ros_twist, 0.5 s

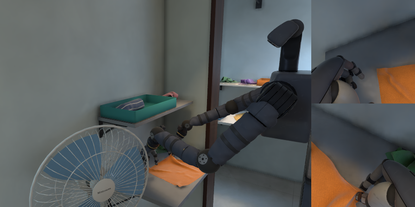R 651 -97 788, -21 38 -90, 97 15 -16, 0, tips 14 40 125, 17 52 126, 6 45 63, -10 43 56, -22 42 51. L 647 152 846, -12 -29 -95, -98 -10 16, 33, tips 15 -14 124, 15 -80 126, 6 -43 74, -10 -40 66, -21 -40 59. Base. Camera 19 1109 1419, 52 -83 -21, -85 -53 0

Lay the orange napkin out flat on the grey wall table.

right_twist: {linear: {x: 0.009, y: -0.009, z: -0.001}, angular: {x: 0.00, y: 0.00, z: 0.00}}
right_gripper: {position: 0.000}
right_thumb: {thumb_x: 0.000, thumb_y: -0.016, thumb_z: 0.006}
right_index: {index_x: -0.003, index_y: 0.018, index_z: 0.007}
right_middle: {middle_x: 0.000, middle_y: 0.001, middle_z: 0.007}
right_ring: {ring_x: 0.000, ring_y: -0.002, ring_z: 0.008}
right_little: {little_x: 0.000, little_y: -0.003, little_z: 0.005}
left_twist: {linear: {x: 0.000, y: 0.000, z: 0.000}, angular: {x: 0.00, y: 0.00, z: 0.00}}
left_gripper: {position: 0.033}
left_thumb: {thumb_x: 0.000, thumb_y: 0.000, thumb_z: 0.000}
left_index: {index_x: 0.000, index_y: 0.000, index_z: 0.000}
left_middle: {middle_x: 0.000, middle_y: 0.000, middle_z: 0.000}
left_ring: {ring_x: 0.000, ring_y: 0.000, ring_z: 0.000}
left_little: {little_x: 0.000, little_y: 0.000, little_z: 0.000}
cmd_vel: {linear: {x: 0.000, y: 0.000}, angular: {z: 0.000}}
